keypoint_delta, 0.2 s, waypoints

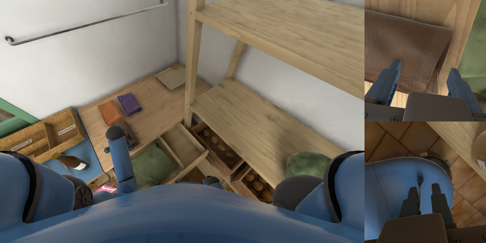R 194 1080 110, 0 100 10, 100 0 0, 21. L -346 753 301, -12 98 16, 59 19 -78, 72. Base. Head 0 58. Camera 1592, 0 85 53, 100 0 0

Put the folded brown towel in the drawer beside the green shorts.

R501500499499500502499500502 L498519504505499493505505494 B500500500 E499500
